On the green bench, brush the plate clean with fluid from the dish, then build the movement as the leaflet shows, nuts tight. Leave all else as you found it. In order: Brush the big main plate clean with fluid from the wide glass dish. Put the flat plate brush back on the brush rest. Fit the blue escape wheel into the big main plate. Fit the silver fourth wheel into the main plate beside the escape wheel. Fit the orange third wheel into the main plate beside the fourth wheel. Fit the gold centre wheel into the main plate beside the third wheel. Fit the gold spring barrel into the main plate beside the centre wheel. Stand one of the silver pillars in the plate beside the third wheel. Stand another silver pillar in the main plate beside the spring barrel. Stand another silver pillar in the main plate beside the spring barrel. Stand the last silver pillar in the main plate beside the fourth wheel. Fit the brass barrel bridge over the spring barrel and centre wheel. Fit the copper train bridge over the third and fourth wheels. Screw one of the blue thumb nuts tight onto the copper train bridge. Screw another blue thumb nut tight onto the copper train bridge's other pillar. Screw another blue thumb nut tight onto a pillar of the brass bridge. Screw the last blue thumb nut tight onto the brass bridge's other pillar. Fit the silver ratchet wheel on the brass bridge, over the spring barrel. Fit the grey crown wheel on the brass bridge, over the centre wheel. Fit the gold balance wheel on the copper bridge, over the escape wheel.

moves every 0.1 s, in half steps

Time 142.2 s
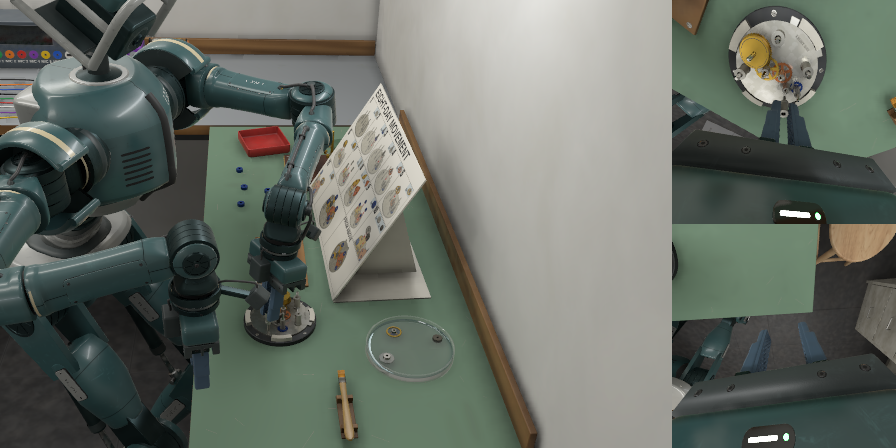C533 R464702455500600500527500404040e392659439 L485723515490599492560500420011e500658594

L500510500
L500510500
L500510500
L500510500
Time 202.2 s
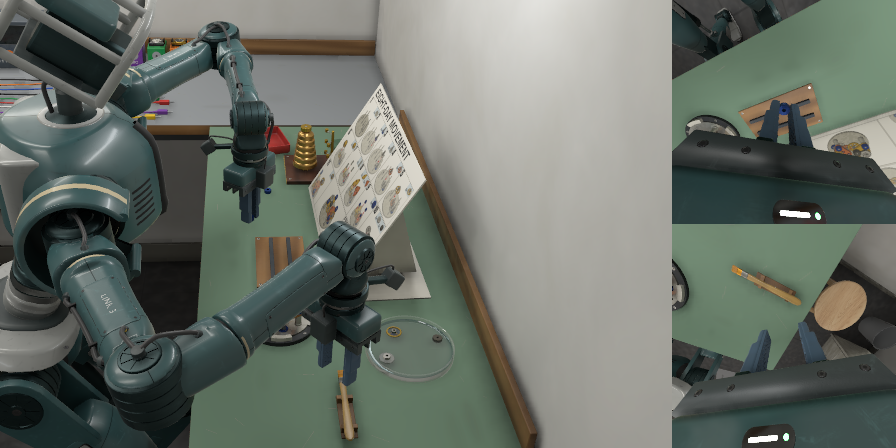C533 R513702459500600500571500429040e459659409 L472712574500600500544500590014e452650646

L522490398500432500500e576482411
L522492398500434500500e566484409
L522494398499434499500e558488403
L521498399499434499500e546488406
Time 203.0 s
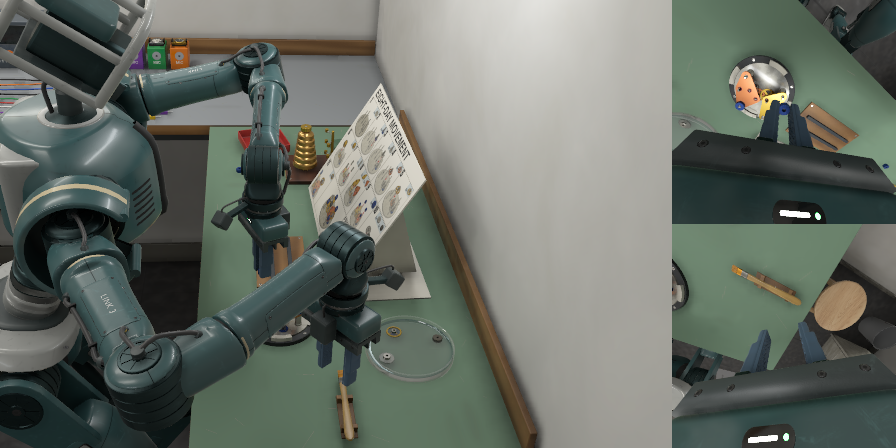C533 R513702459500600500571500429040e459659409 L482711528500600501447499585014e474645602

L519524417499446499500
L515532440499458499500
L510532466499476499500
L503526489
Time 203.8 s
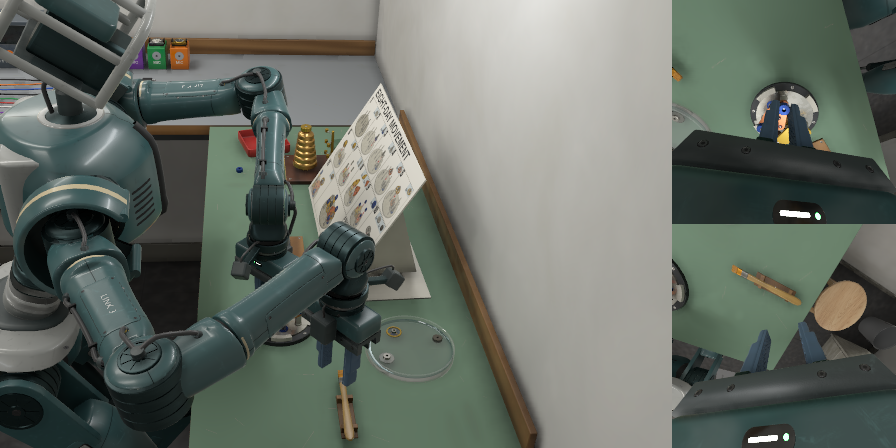C533 R513702459500600500571500429040e459659409 L485719514501600500423500563014e476650587

hold
hold
hold
L501502501
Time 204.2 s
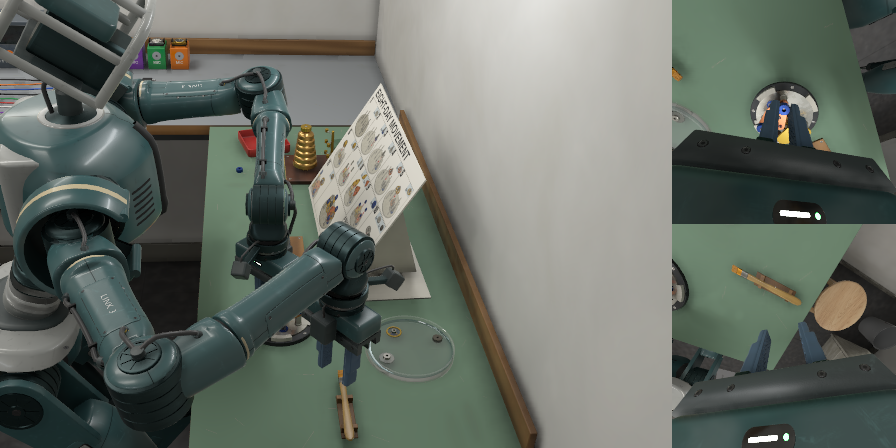C533 R513702459500600500571500429040e459659409 L485719514501600501423500564014e476650587

L501504504
L501506504
L501508504
L503508503
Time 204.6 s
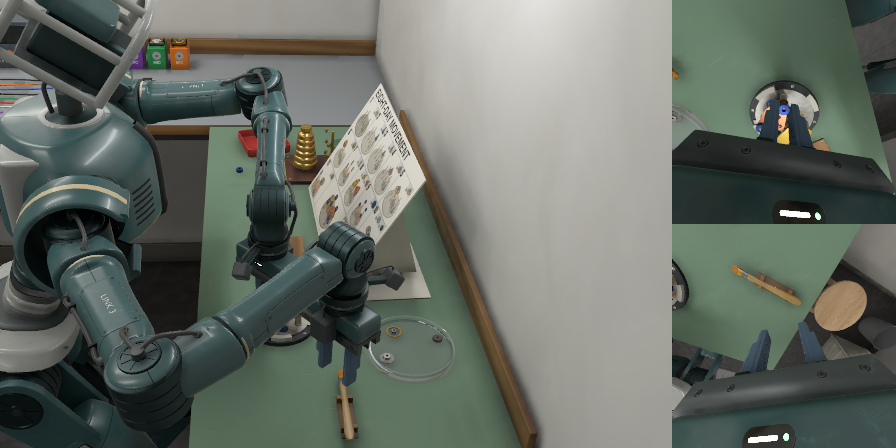C533 R513702459500600500571500429040e459659409 L485720515501600501423500564014e476650587

L500508500
L499508499
L499508499
L500506500
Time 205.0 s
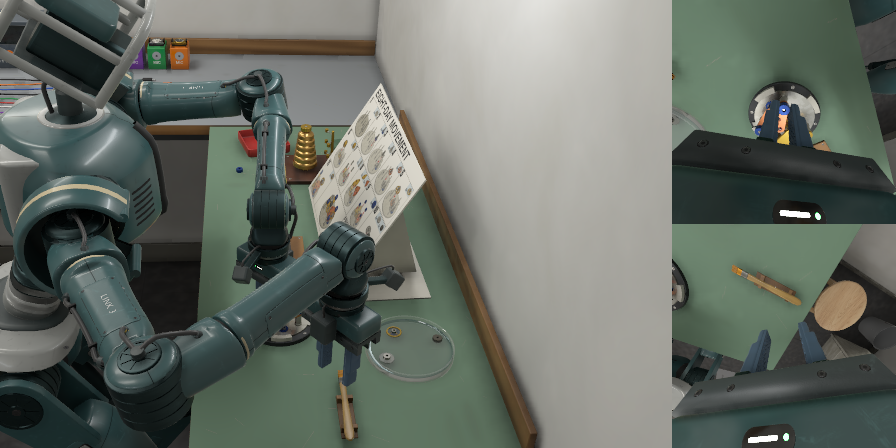C533 R513702459500600500571500429040e459659409 L485722515501600501423500564014e476651587

hold
hold
L500502500500548500500
L500502500500598500500e501508501
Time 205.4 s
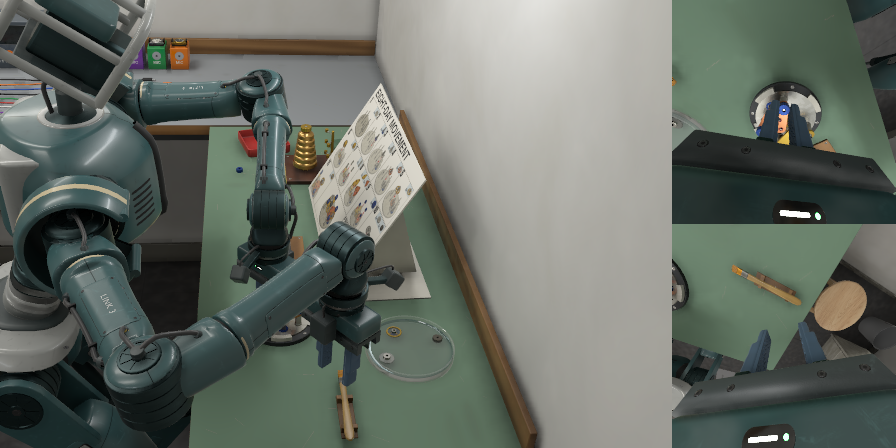C533 R513702459500600500571500429040e459659409 L485722515501600501432500574014e476652587

L500502500500616500500
L500502500500616500500e501510501
L500502500500616500500
L500502500500616500500e501510501
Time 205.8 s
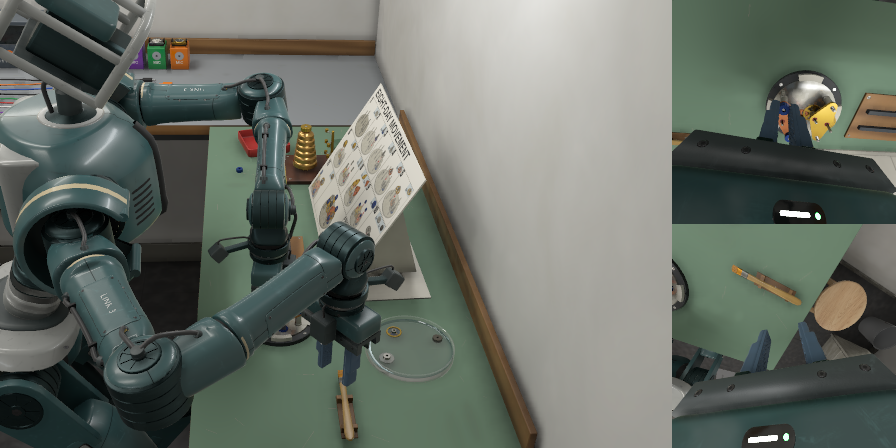C533 R513702459500600500571500429040e458659409 L485722515501600500503500600014e477654588

L500502500500614500500
L500502500500614500500e500504503
L500502500501616501500
L500502500501616501500
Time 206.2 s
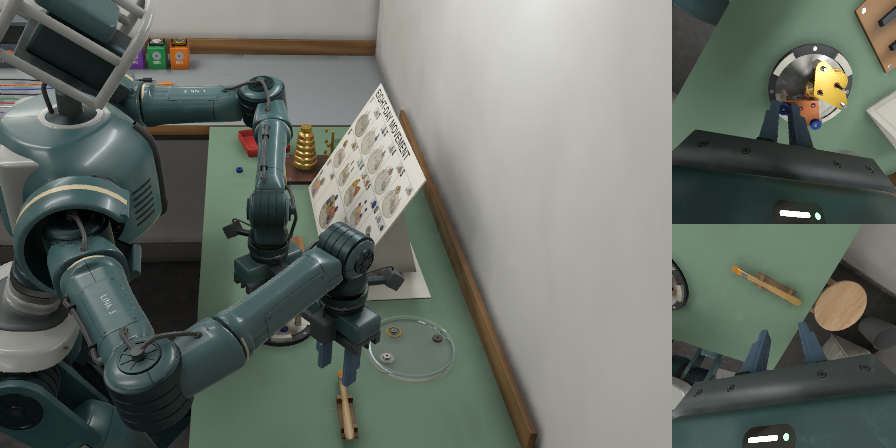C533 R513702459500600500571500429040e459660409 L485722515501600500585499553014e477655588

L500502500500614500500e501508501
L500502500500614500500
L500502500500614500500
L500502500500614500500e500506503
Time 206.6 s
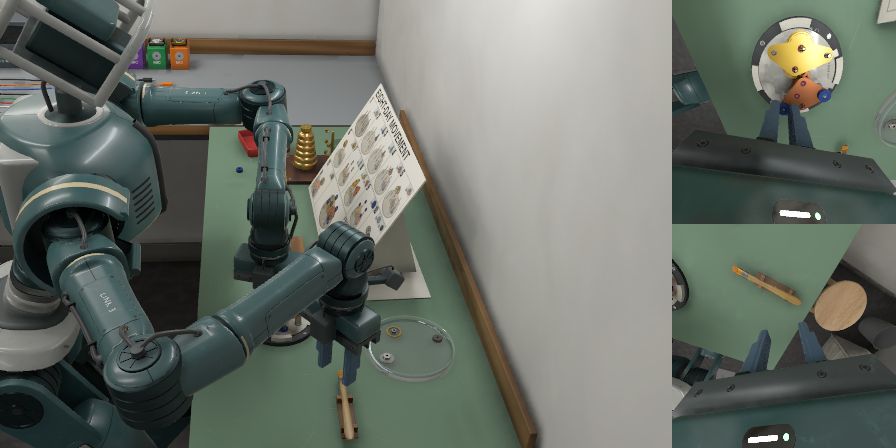C533 R513702459500600500571500429040e458659409 L485722515500600500595500469014e477657589

L500502500500614500500
L500502500500614500500e500502500
L500502500500616500500
L500502500500614500500
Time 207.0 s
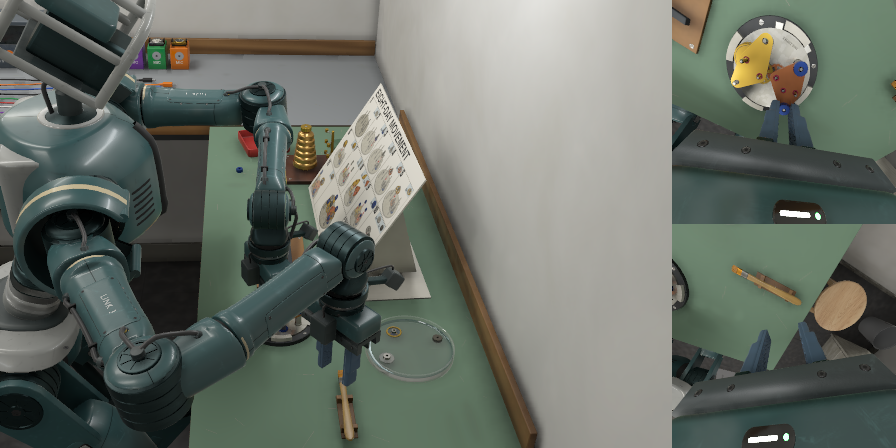C533 R513702459500600500571500429040e459659409 L485722515501600500537500407014e477658589

L500502500500616500500e500500500
L500502500500616500500
L500502500500614500500
L500502500500616500500
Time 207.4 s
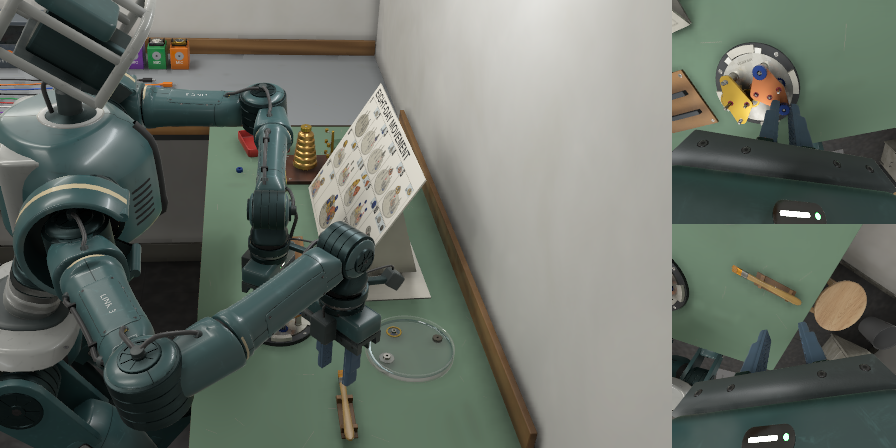C533 R513702459500600500571500429040e459659409 L485722515501600500462501407014e477659589

L500502500500614500500e500502500
L500502500500608500500
L500502500500566500500
L500502500500522500500
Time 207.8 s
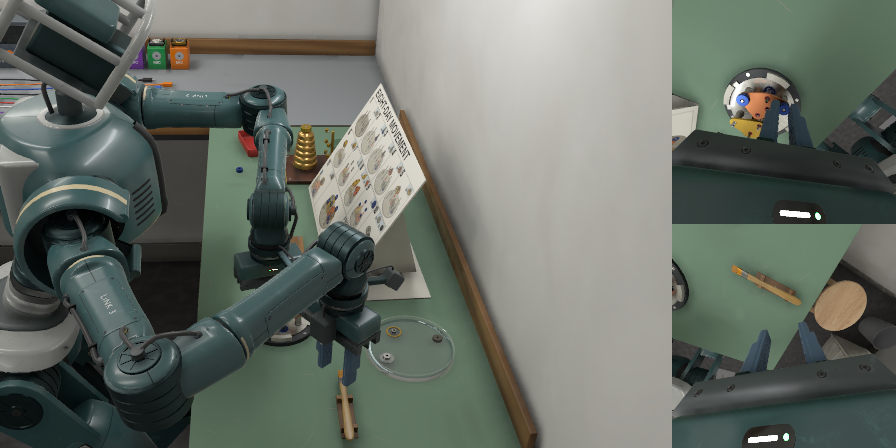C533 R513702459500600500571500429040e459660409 L485722515501600500406501465014e477659589

hold
hold
L500502500500450500510
L500500500500400500506e500496497
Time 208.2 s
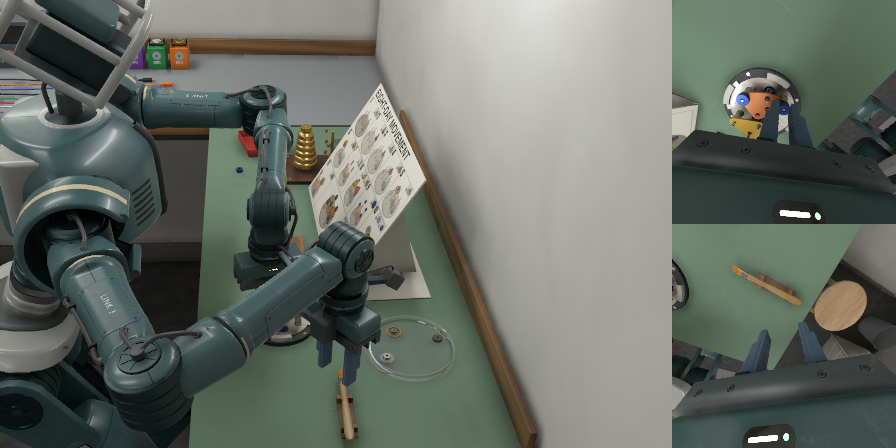C533 R513702459500600500571500429040e459659409 L485722515501600500412501453014e477659589

L500500500500382500500
L500500500500380500500e500496497
L500500500500380500500
L500500500500382500500e499490501
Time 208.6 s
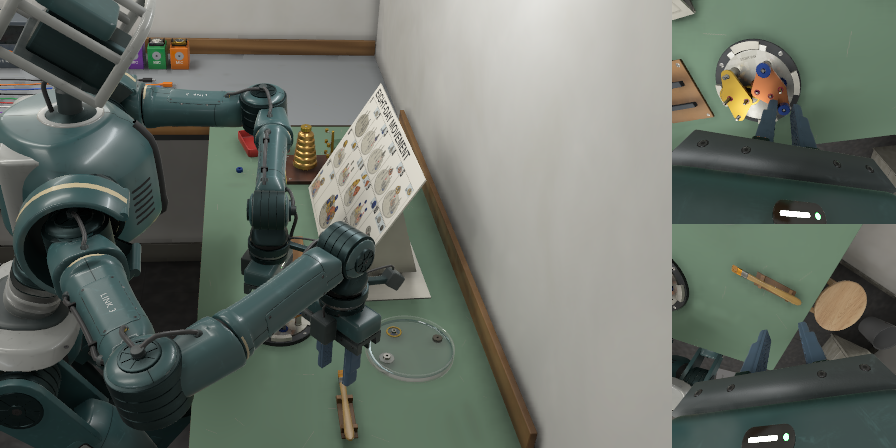C533 R513702459500600500571500429040e458659409 L485722515501600500482501402020e477659589

L500500500500382500500
L500498500500382500500
L501498501500382500500
L501500501500382500500e500492500
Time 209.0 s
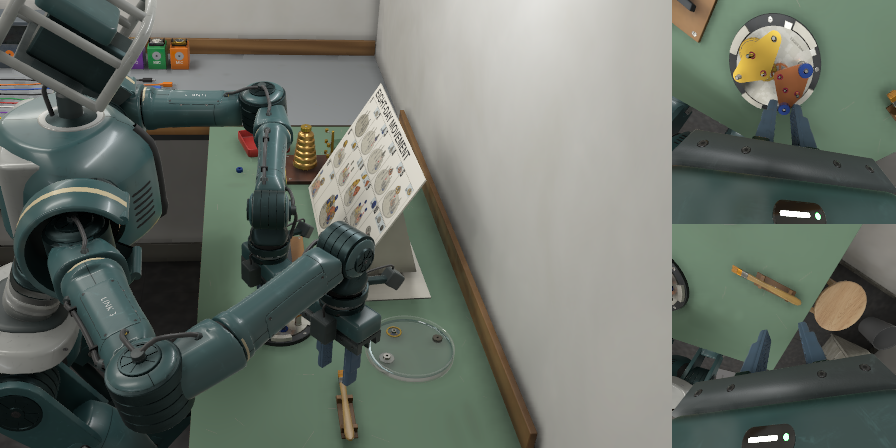C533 R513701459500600500571500429040e459660409 L485722515501600500557500418020e477658589

L500500500500382500500
L500502500500384500500
L500502500500382500500e500496500
L500500500500380500500
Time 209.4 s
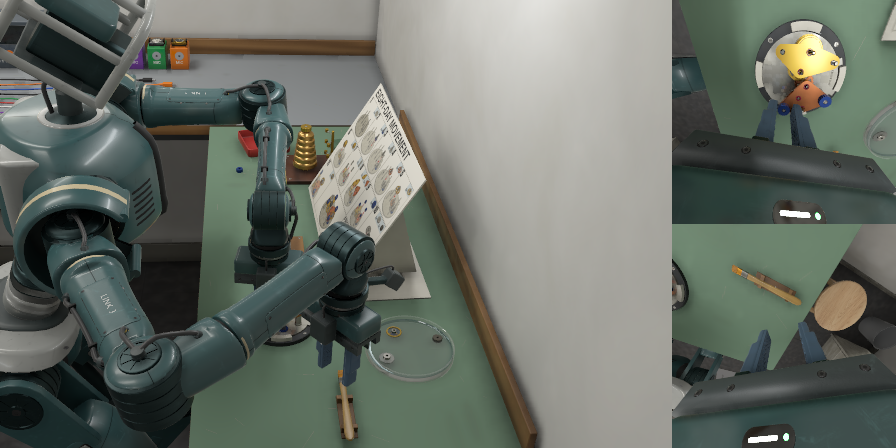C533 R513702459500600500571500429040e458659409 L485722515501600501600499505020e477656588

L499500499500382500500e499490499
L500500500500384500500
L500498500500384500500
L499500501500382500500e499488499
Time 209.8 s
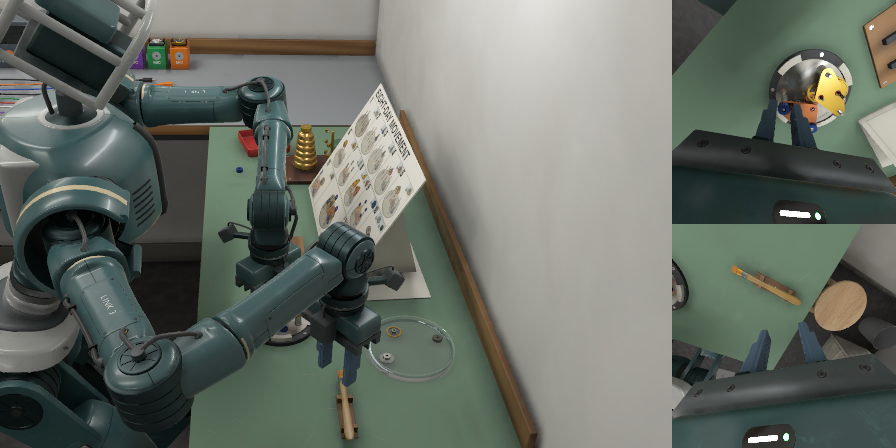C533 R513702459500600500571500429040e459660409 L485722515501600501559499581020e477655588

L500500500500382500500
L500500500500382500500
L499500499500382500500
L500500500500390500500e499488499
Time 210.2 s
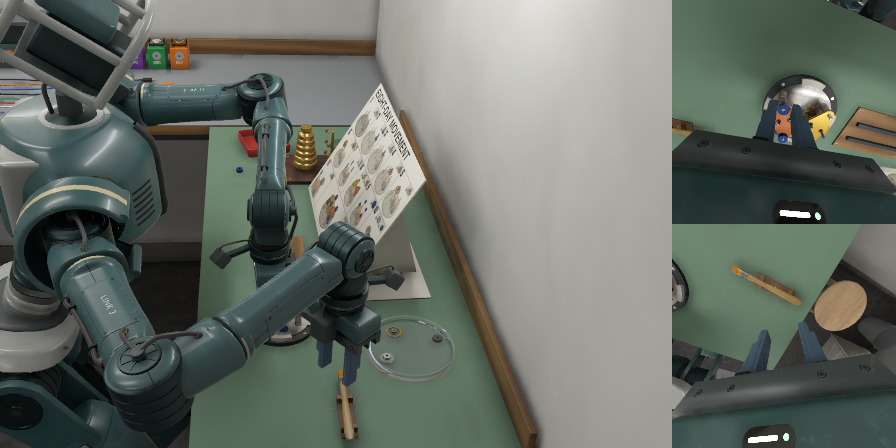C533 R513702459500600500571500429040e459660409 L485722515500600501472499596020e476653588

L500500500499434499500
L500500500499476499480
hold
hold
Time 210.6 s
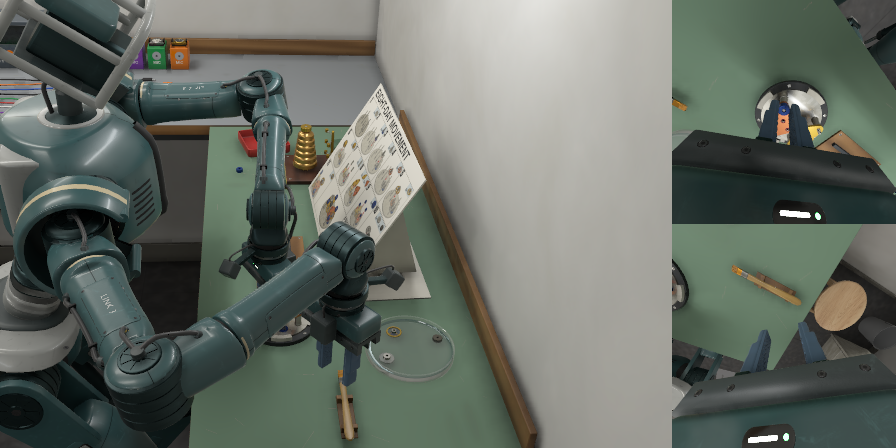C533 R513702459500600500571500429040e459659409 L485722515501600500445500584015e476652588

hold
L500500500500508500500
L500500500500550500500
L500500500500596500500
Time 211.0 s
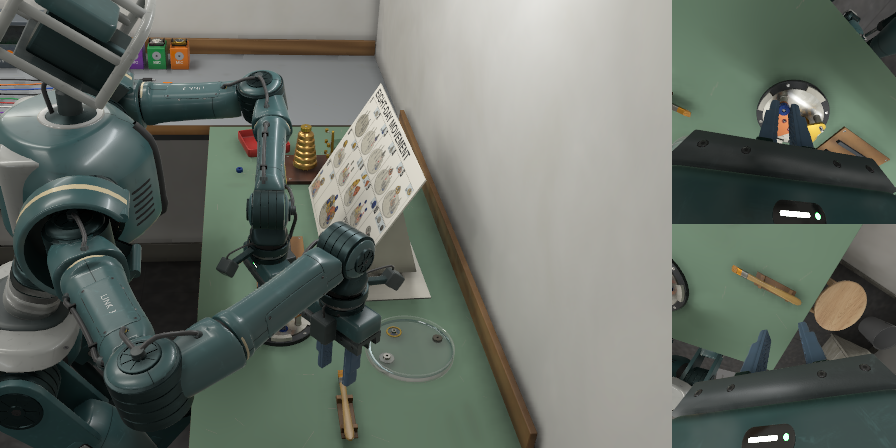C533 R513702459500600500571500429040e459659409 L485722515501600500460500591014e476652588

L500500500500614500500e501510501
L500500500500616500500
L500500500500616500500e500504500
L500500500500616500500
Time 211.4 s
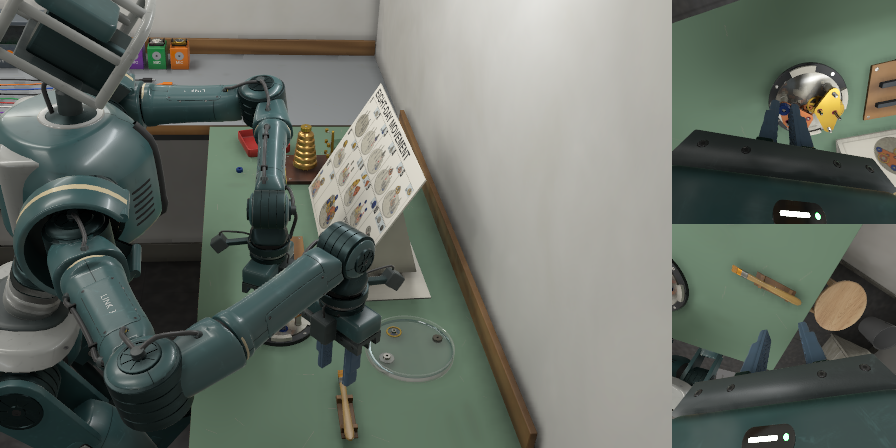C533 R513702459500600500571500429040e459660409 L485722515500600500545500589014e477654588

L501500499500618500500
L501500499500620500500e501508499
L500500500500620500500
L500500500500620500500
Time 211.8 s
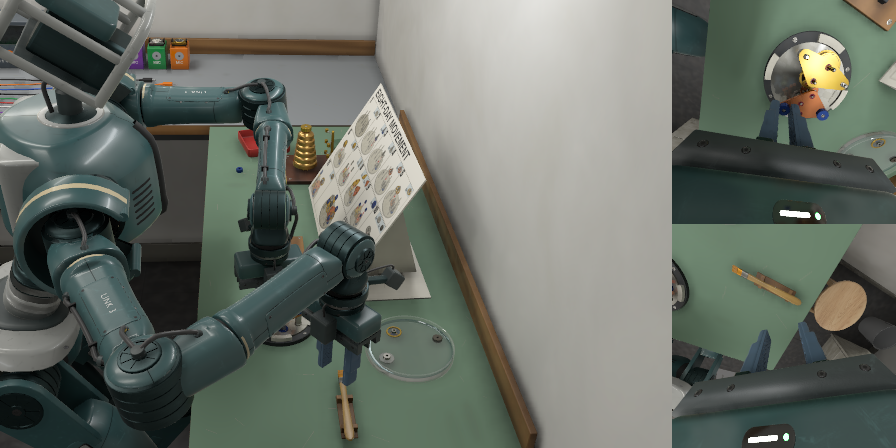C533 R513701459500600500571500429040e459659409 L485722515500600500598500520014e477656589

L500500500500616500500e500502500
L500500500500616500500
L500500500500618500500
L500500500500620500500e500504500
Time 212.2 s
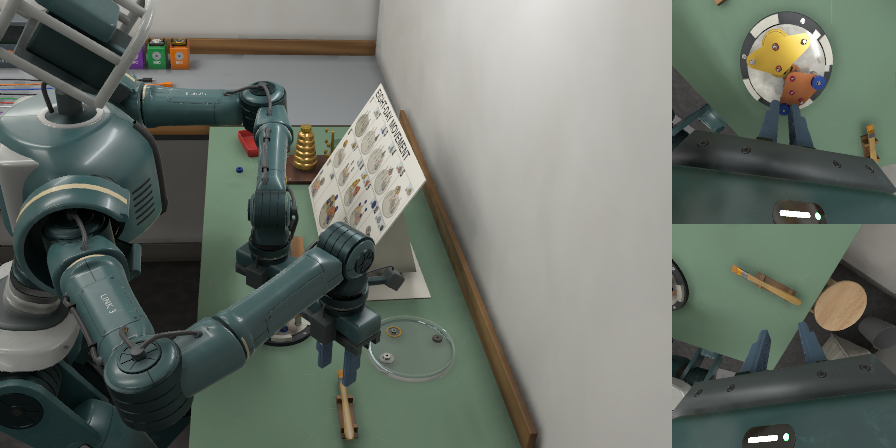C533 R513702459500600500571500429040e458659409 L485722515500600500577500436014e477658589

L500500500500618500500
L500500500500618500500
L500500500500616500500e500500500
L500500500500618500500
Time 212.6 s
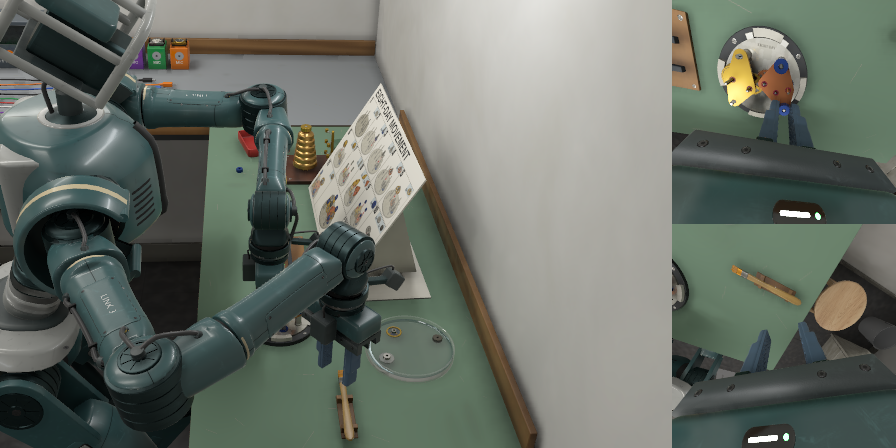C533 R513702459500600500571500429040e459659409 L485723515500600501498501400014e477658589

L500500500500618500500
L500500500500618500500e500504503
L500502500500618500500
L500502500500610500500e500502503
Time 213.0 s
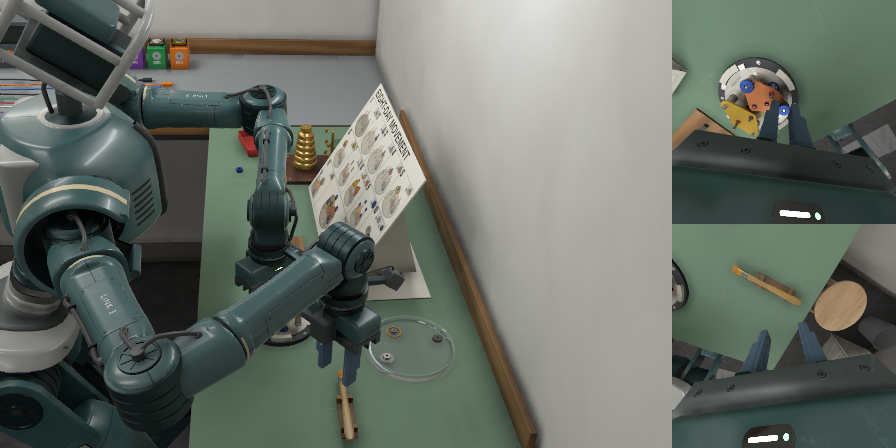C533 R513702459500600500571500429040e459660409 L485723515501600501420501440014e477659589

L500502500500568500500
L500500500500524500500
hold
hold
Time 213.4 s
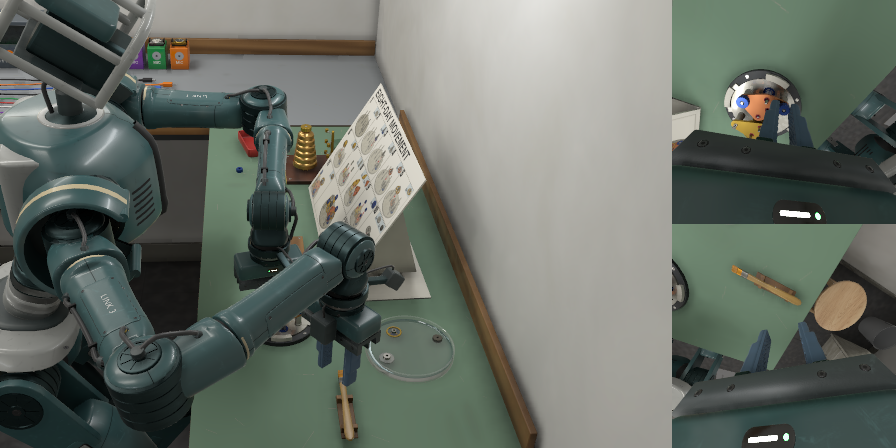C533 R513702459500600500571500429040e459659409 L485723515501600500406501467014e477659589

L500500500500450500510
L500500500500400500505e500496500
L500500500500382500500
L500500500500382500500e500496500
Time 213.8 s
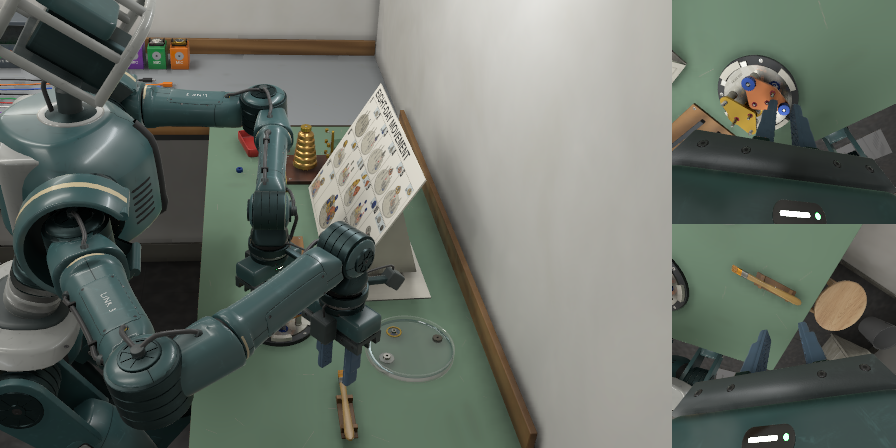C533 R513702459500600500571500429040e458659409 L485722515501600501441501419019e477659589

L500500500500382500500
L500500500500380500500e499490501
L500500500500382500500
L500498500500382500500
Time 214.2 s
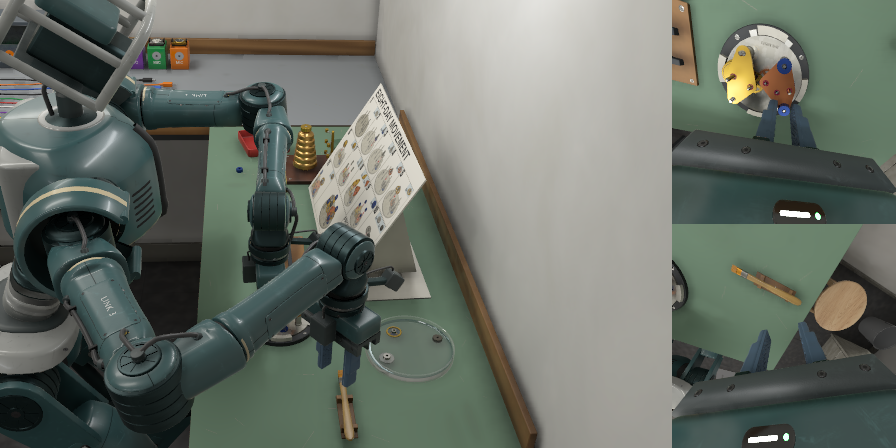C533 R513702459500600500571500429040e459660409 L485723515500600500526500403019e477658589

L500498500500382500500
L500500500500382500500e500494500
L500500500500380500500
L499502501500382500500
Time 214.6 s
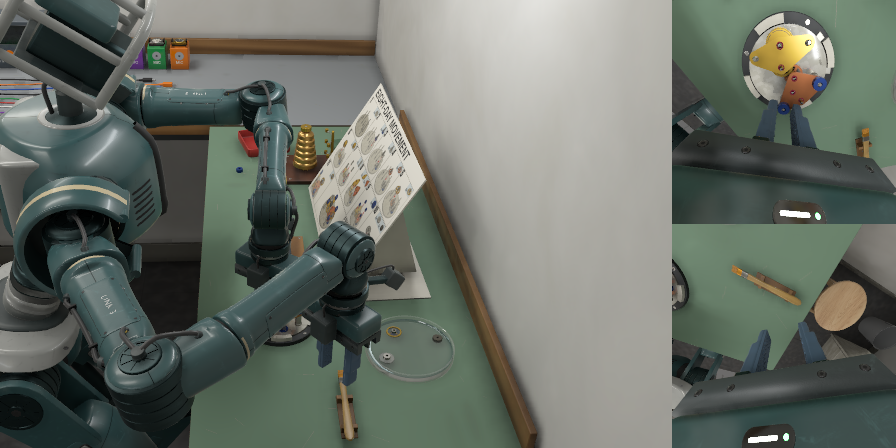C533 R513702459500600500571500429040e459660409 L485722515500600500592500460019e477657589

L499502501500382500500e500496500
L501500501500382500500
L500500500500382500500e499486499
L500500500500382500500
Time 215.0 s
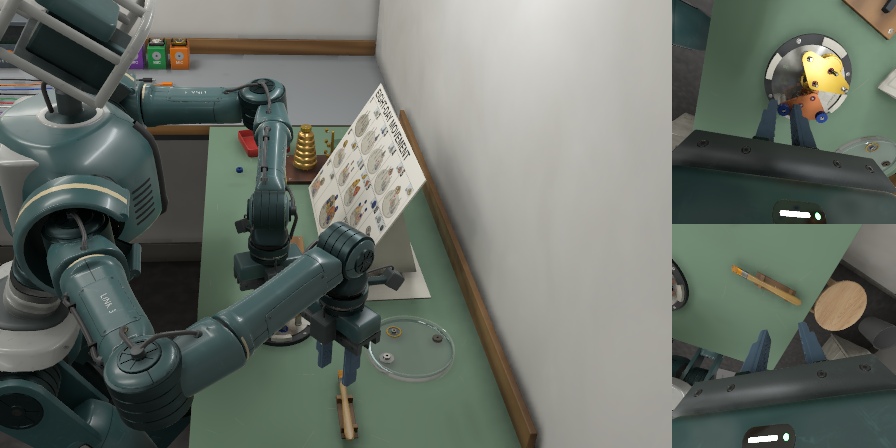C533 R513702459500600500571500429040e458659409 L485723515501600500588499547019e477655589

L500498500500382500500
L500500500500382500500
L500500500500382500500e499488499
L499500499500382500500
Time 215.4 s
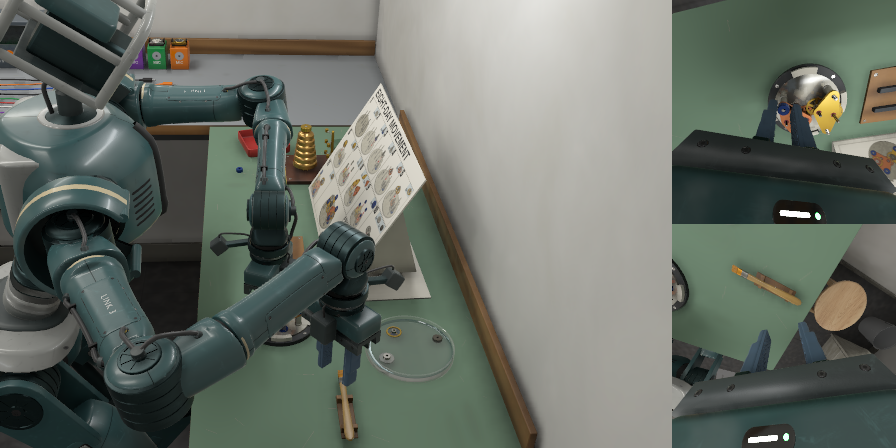C533 R513702459500600500571500429040e459659409 L485723515501600501518499598019e477654588

L499500499500380500500
L500500500499392501500
L500500500500432500500
L500500500500476500481
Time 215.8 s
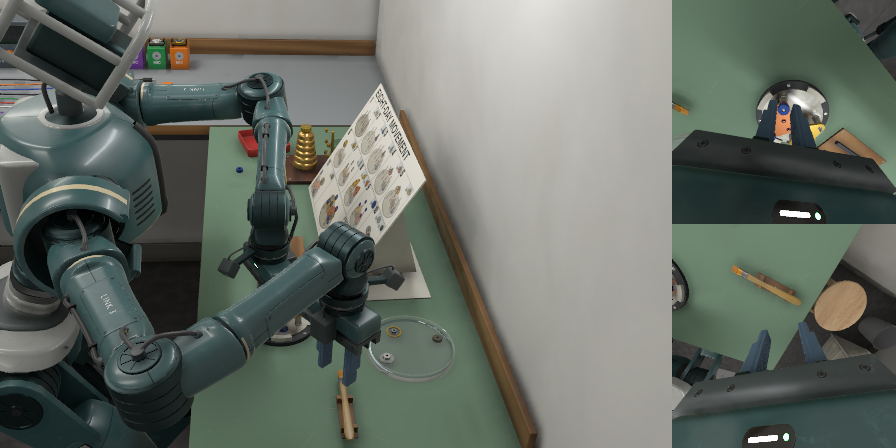C533 R513702459500600500571500429040e459659409 L485723515500600500447500585019e476653588

hold
hold
hold
L500500500500508500500
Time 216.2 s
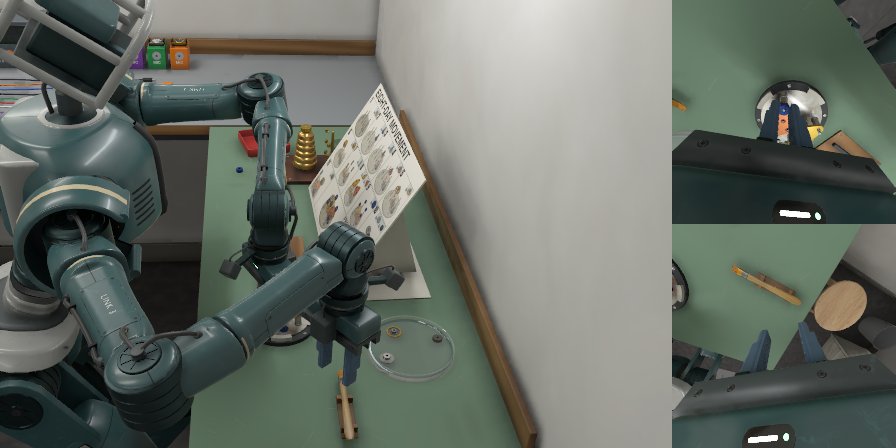C533 R513702459500600500571500429040e459659409 L485723515500600500445500584014e476653588

L500500500500550500500e500498500
L500500500500596500500
L500500500500614500500
L500500500500616500500e500504503
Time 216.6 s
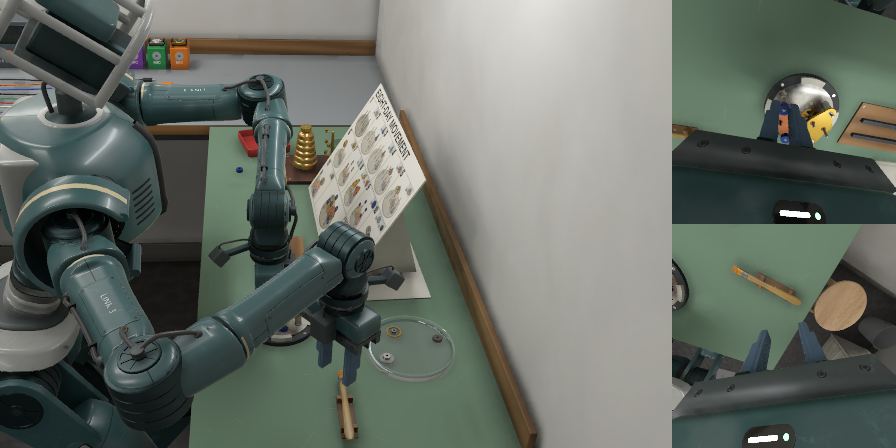C533 R513702459500600500571500429040e458659409 L485723515500600500491500600014e477654588

L500500500500618500500
L500500500500618500500
L500500500500618500500e501508501
L500500500500618500500
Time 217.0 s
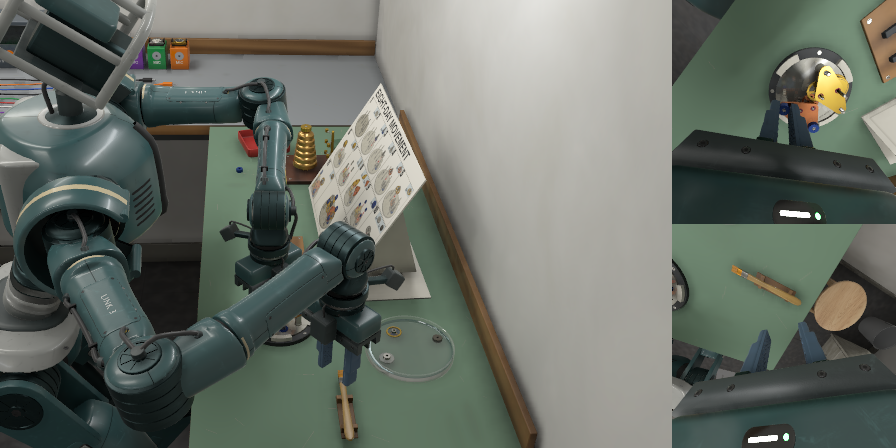C533 R513702459500600500571500429040e459659409 L485723515501600500580499561014e477656588

L500500500500618500500
L500500500500616500500e500504500
L500500500500618500500
L500500500500618500500e500502500
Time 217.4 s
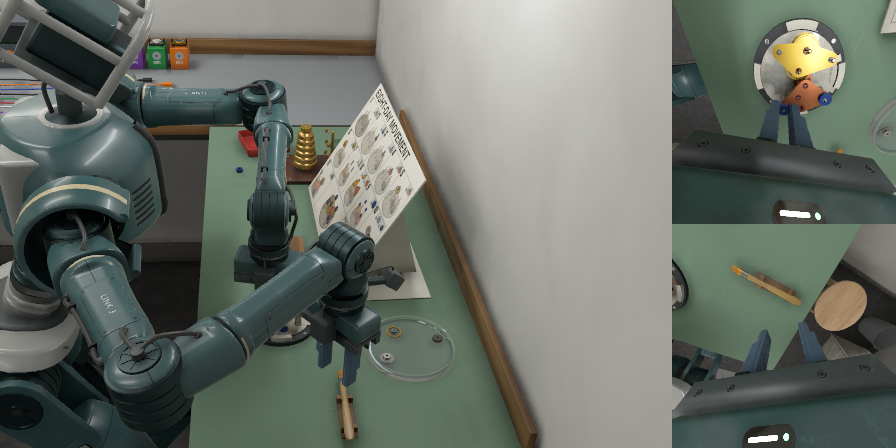C533 R513702459500600500571500429040e458659409 L485723515501600500597500476014e477657589

L500500500500618500500
L500500500500618500500
L500500500500618500500e500500500
L500500500500618500500
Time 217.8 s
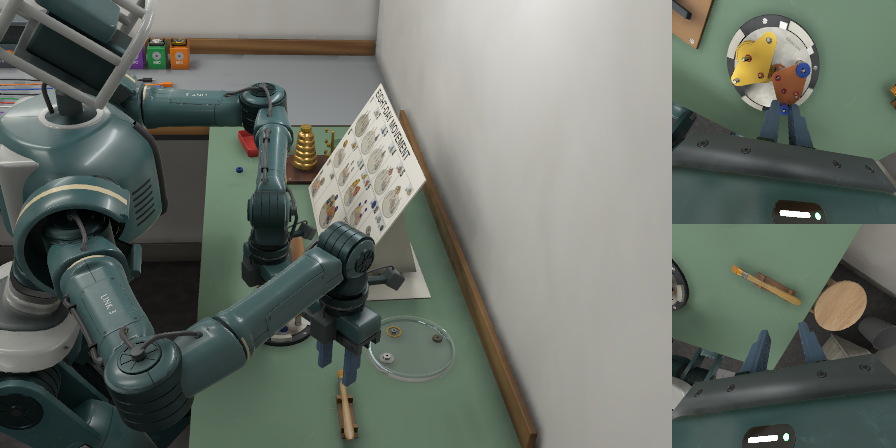C533 R513702459500600500571500429040e459659409 L485723515501600500541500409014e477658589

L500500500500618500500
L500502500500620500500
L500502500500618500500e500500500
L500502500500616500500
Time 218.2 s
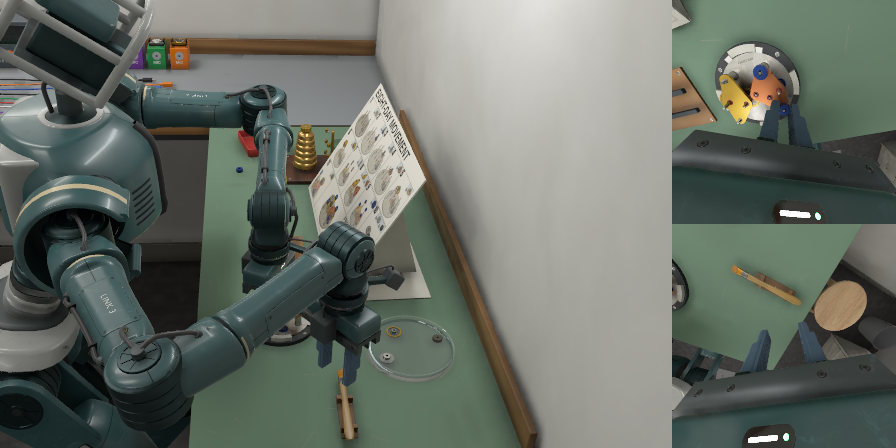C533 R513702459500600500571500429040e459659409 L485723515500600500454500411014e477659589

L500502500500618500500
L500502500500610500500
L500502500500568500500e500498497
L500502500500524500500
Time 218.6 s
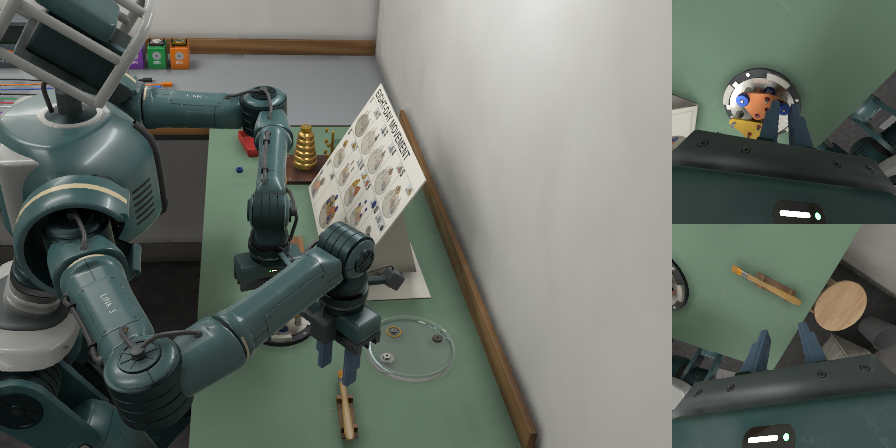C533 R513702459500600500571500429040e458659409 L485723515500600500406501465014e477659589

hold
hold
L500500500500448500510
L500500500500398500506
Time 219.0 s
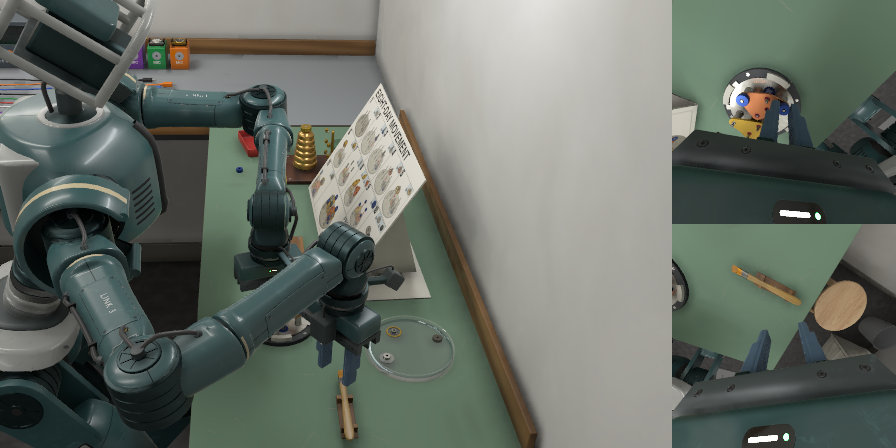C533 R513702459500600500571500429040e458659409 L485723515500600500412501452014e477659589

L500500500500384500500e500498500
L500500500500384500500
L500500500500384500500e500494497
L500500500500384500500
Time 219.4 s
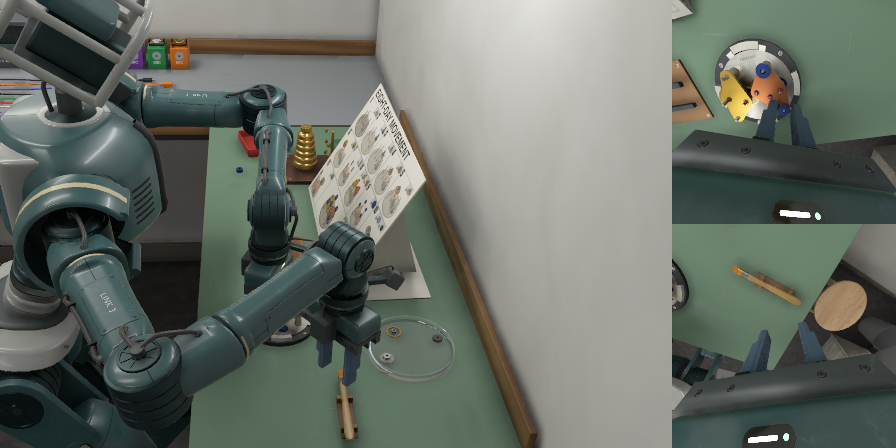C533 R513702459500600500571500429040e458659409 L485723515500600500482500402020e477659589

L500500500500382500500
L500500500500380500500e499490499
L500500500500380500500
L500498500500382500500
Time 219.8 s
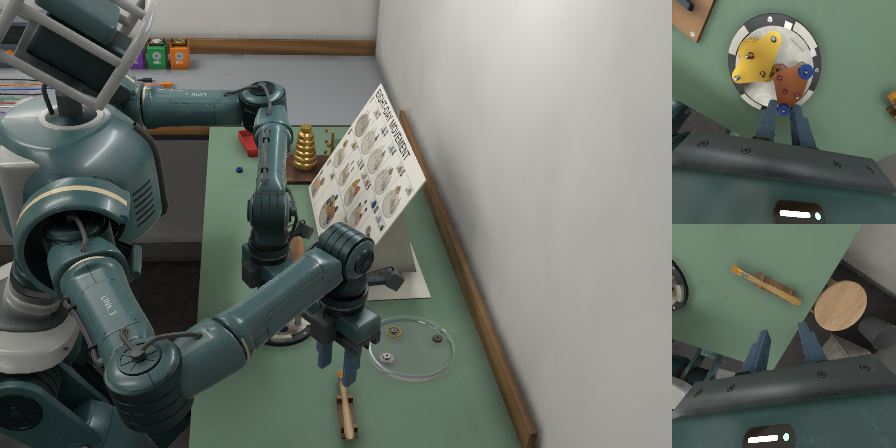C533 R513702459500600500571500429040e459660409 L485723515501600500566500425020e477657589

L501498501500382500500
L501500501500384500500e500494500
L500502500500384500500
L499500499500382500500
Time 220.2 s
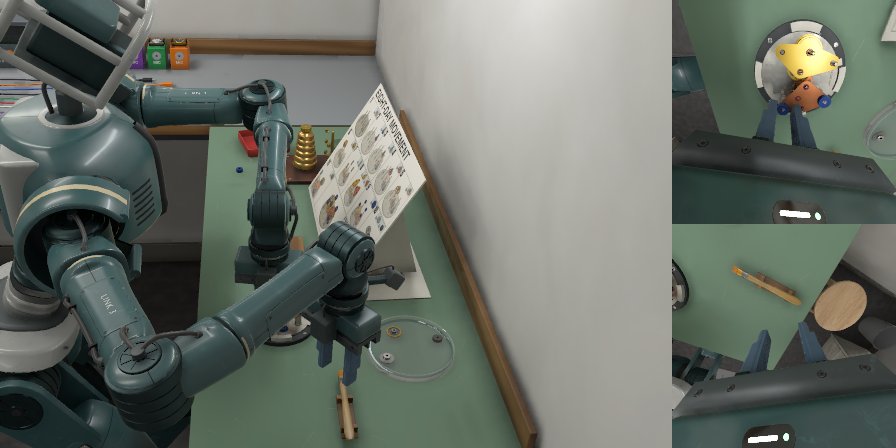C533 R513702459500600500571500429040e459659409 L485723515501600500600499505020e477657589

L499500499500382500500e499490499
L500500500500382500500
L500500500500382500500
L499500501499382501500e500492500
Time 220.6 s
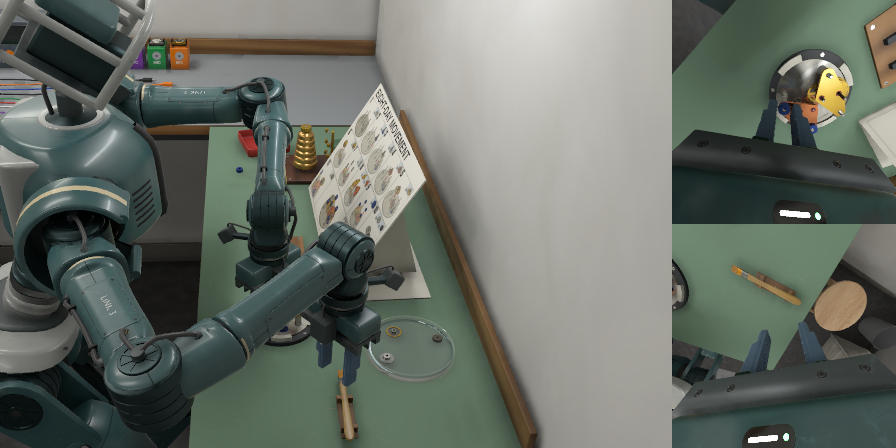C533 R513702459500600500571500429040e459660409 L485723515501600500568499574020e477655588

L500500500499382501500
L500500500500382500500
L500500500500382500500e499490496
L500500500500388500500
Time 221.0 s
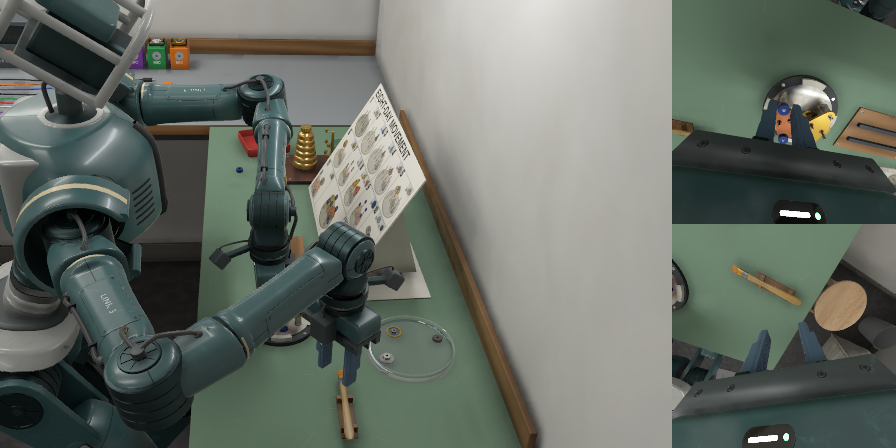C533 R513702459500600500571500429040e458659409 L485723515501600500473500596020e477653588

L500500500500432500500
L500500500500478500480
hold
hold
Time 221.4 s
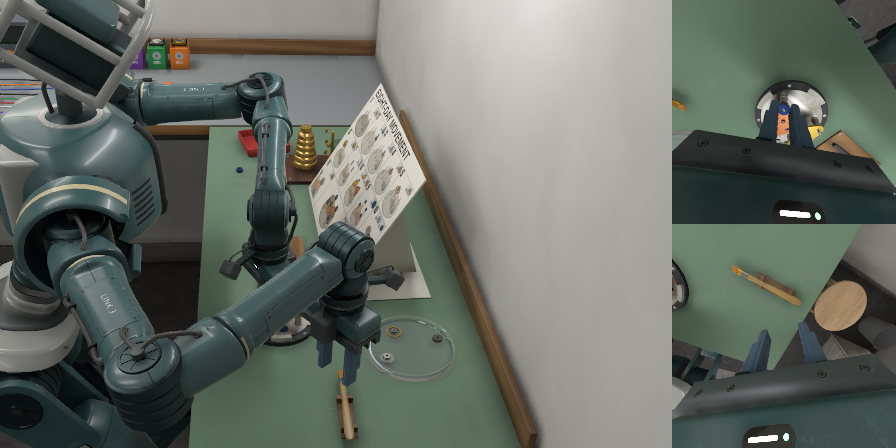C533 R513702459500600500571500429040e459659409 L485723515501600500445500584015e476653588

hold
L500500500500508500500
L500500500500550500500
L500500500500594500500e500502503
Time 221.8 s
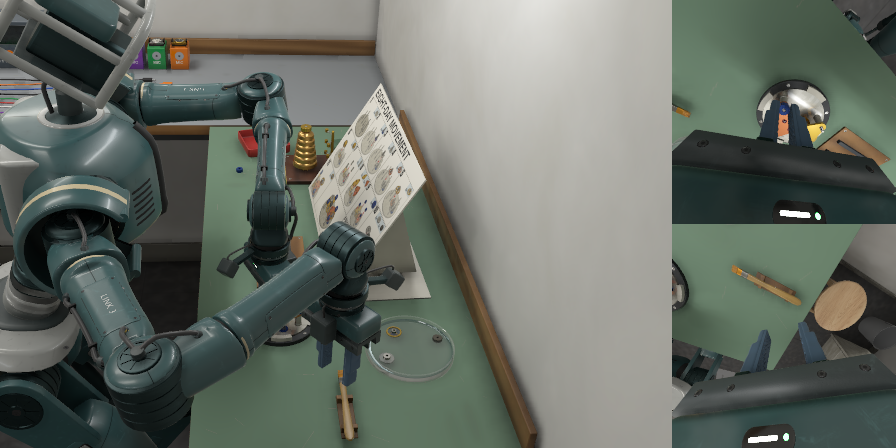C533 R513702459500600500571500429040e459659409 L485723515501600500460500591014e477653588

L500500500500614500500
L500500500500618500500
L500500500500618500500e501510501
L500500500500618500500
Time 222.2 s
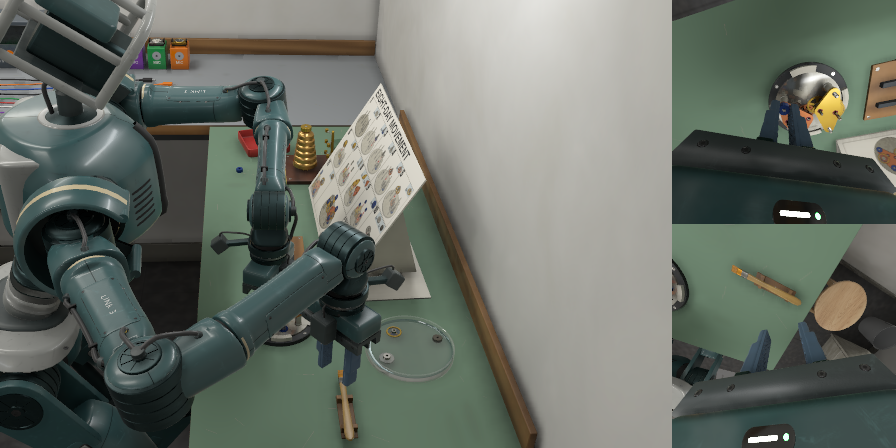C533 R513702459500600500571500429040e459659409 L485723515501600500545500589014e477655588

L500500500500618500500e500502503
L500500500500618500500
L500500500500620500500
L500500500500618500500e500504503
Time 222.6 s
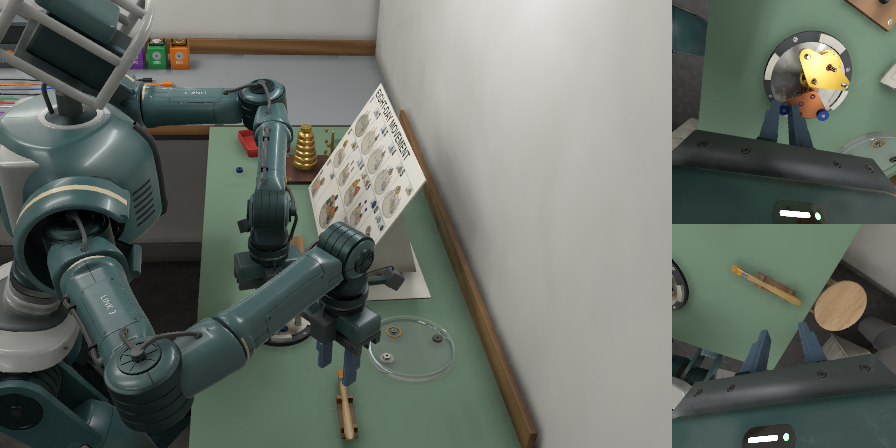C533 R513702459500600500571500429040e459660409 L485723515501600500598499520014e477657589

L500500500500618500500
L500500500500618500500
L500500500500618500500e500502500
L500500500500620500500
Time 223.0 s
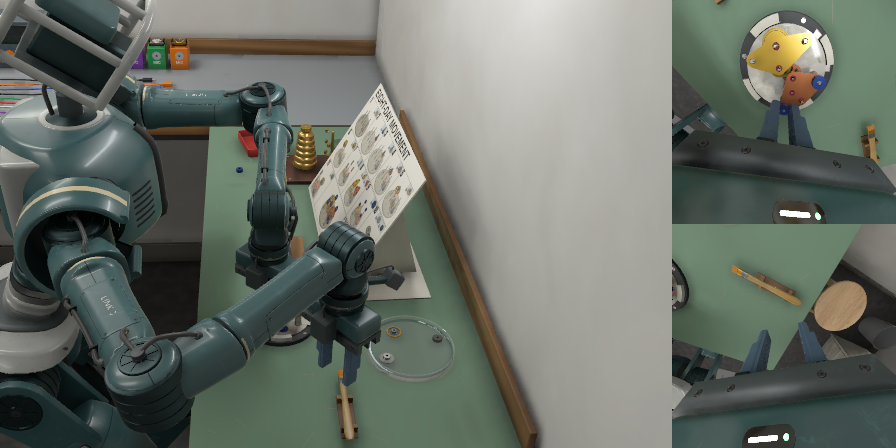C533 R513702459500600500571500429040e459660409 L485723515500600500577500436014e477657589

L500500500500618500500
L501500499500616500500e500502500
L501500499500618500500
L500500500500618500500
